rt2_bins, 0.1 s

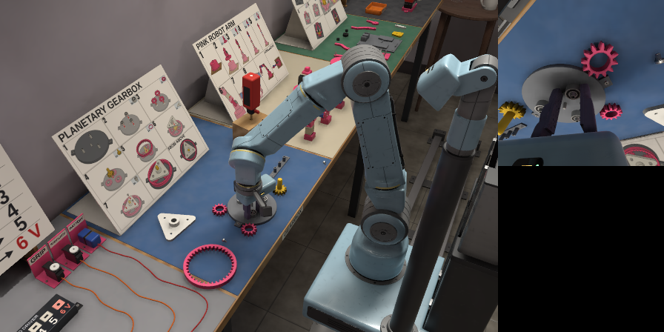R 380 149 21, 0 1 -100, 34 94 0, 29. Base. Camera -79 922 900, 40 -67 -62, -87 -50 -1

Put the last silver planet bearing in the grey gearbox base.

0 128 128 132 128 128 128 153 128 128 128
